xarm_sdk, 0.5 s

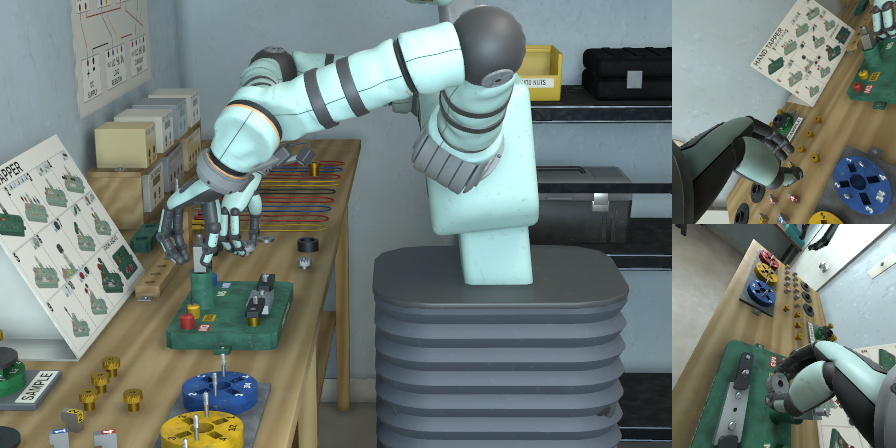R 379 118 136, -6 -11 -99, 52 84 -13, 22, tips 12 21 104, 20 56 105, 5 55 106. L 397 452 217, 0 0 -100, -94 34 0, 19, tips 13 -23 105, 20 -55 105, 5 -55 105. Base. Camera 133 1800 617, 6 -96 -26, -100 -6 -1
right.set_servo_cartesian([379.5, 118.1, 136.2, -172.8, 0.2, 148.3])
right.set_gripper_position(227)
right.move_thumb(12.3, 21.5, 104.2)
right.move_index(20.1, 55.9, 105.2)
right.move_middle(5.0, 55.2, 105.7)
left.set_servo_cartesian([397.0, 452.2, 216.7, -179.8, 0.1, -109.8])
left.set_gripper_position(203)
left.move_thumb(13.2, -23.5, 104.7)
left.move_index(19.6, -55.2, 105.5)
left.move_middle(5.0, -55.5, 105.5)
base.move(0.0, 0.0, 0.0)

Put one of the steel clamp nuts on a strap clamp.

right.set_servo_cartesian([365.4, 150.6, 88.1, -172.3, -0.3, 149.6])
right.set_gripper_position(69)
right.move_thumb(13.2, 29.4, 102.4)
right.move_index(19.4, 51.4, 104.2)
right.move_middle(5.0, 50.8, 104.3)
left.set_servo_cartesian([397.2, 451.6, 216.8, -179.7, 0.0, -109.8])
left.set_gripper_position(204)
left.move_thumb(13.2, -23.4, 104.7)
left.move_middle(5.0, -56.1, 105.5)
base.move(-0.1, -0.1, 0.0)
